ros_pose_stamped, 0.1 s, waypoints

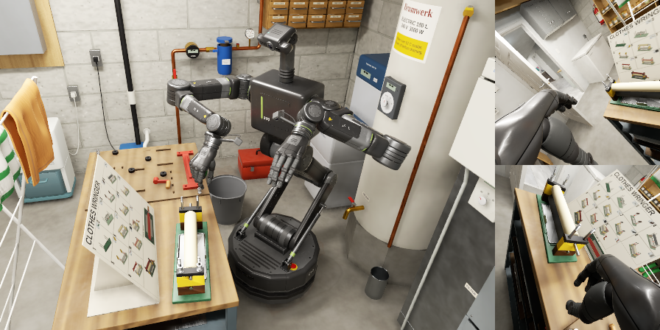R 513 17 106, 1 1 -100, 99 13 1, 15, tips 15 26 125, 16 67 125, 6 43 74, -10 40 66, -22 39 59. L 496 330 272, 34 7 -94, -92 -18 -34, 96, tips 15 12 123, 21 -106 124, 4 -106 125, -13 -107 122, -28 -104 102. Base. Camera 1239 829 881, -64 -54 -54, -66 75 3
right_pose: {position: {x: 0.5134, y: 0.0170, z: 0.1057}, orientation: {x: -0.659, y: -0.752, z: -0.005, w: 0.001}}
right_gripper: {position: 0.0145}
right_thumb: {thumb_x: 0.0147, thumb_y: 0.0258, thumb_z: 0.1247}
right_index: {index_x: 0.0156, index_y: 0.0671, index_z: 0.1251}
right_middle: {middle_x: 0.0058, middle_y: 0.0434, middle_z: 0.0738}
right_ring: {ring_x: -0.0099, ring_y: 0.0404, ring_z: 0.0657}
right_little: {little_x: -0.0215, little_y: 0.0390, little_z: 0.0594}
left_pose: {position: {x: 0.4955, y: 0.3297, z: 0.2724}, orientation: {x: -0.761, y: 0.625, z: -0.111, w: 0.135}}
left_gripper: {position: 0.0960}
left_thumb: {thumb_x: 0.0151, thumb_y: 0.0120, thumb_z: 0.1231}
left_index: {index_x: 0.0211, index_y: -0.1057, index_z: 0.1242}
left_middle: {middle_x: 0.0040, middle_y: -0.1062, middle_z: 0.1253}
left_ring: {ring_x: -0.0125, ring_y: -0.1069, ring_z: 0.1215}
left_little: {little_x: -0.0281, little_y: -0.1044, little_z: 0.1022}
base: {forward: 0.0000, left: 0.0000, turn_left: 0.000}

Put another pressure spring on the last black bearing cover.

right_pose: {position: {x: 0.4851, y: -0.0498, z: 0.0820}, orientation: {x: -0.681, y: -0.732, z: 0.000, w: 0.001}}
right_gripper: {position: 0.0147}
right_thumb: {thumb_x: 0.0145, thumb_y: 0.0258, thumb_z: 0.1247}
right_index: {index_x: 0.0153, index_y: 0.0676, index_z: 0.1260}
right_middle: {middle_x: 0.0066, middle_y: 0.0439, middle_z: 0.0738}
right_ring: {ring_x: -0.0100, ring_y: 0.0400, ring_z: 0.0654}
right_little: {little_x: -0.0207, little_y: 0.0390, little_z: 0.0591}
left_pose: {position: {x: 0.4960, y: 0.3313, z: 0.2719}, orientation: {x: -0.761, y: 0.625, z: -0.111, w: 0.136}}
base: {forward: -0.0002, left: -0.0006, turn_left: 0.001}
